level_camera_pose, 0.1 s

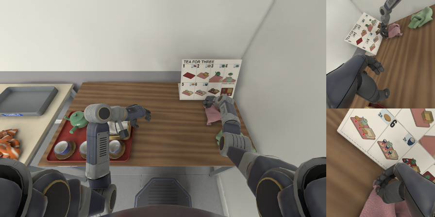R 331 748 549, 0 100 1, -5 -1 100, 0, tips 16 44 122, 24 57 125, 6 56 124, -10 43 56, -22 42 51. L -105 542 300, 8 99 7, -78 10 -62, 45, tips 14 -17 124, 24 -77 125, 6 -77 125, -10 -41 66, -21 -40 59. Base. Head 0 54. Camera 765, 0 81 58, 100 0 0
R583687387500600501495499600000t500500500i500500500m500500500r500500500l500500500 L474636325508599507422510438045t500500500i500500500m500500500r500500500l500500500 B500500500 E500500

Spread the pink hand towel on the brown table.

R582683386500600500495500600000t503520491i497488495m499488494
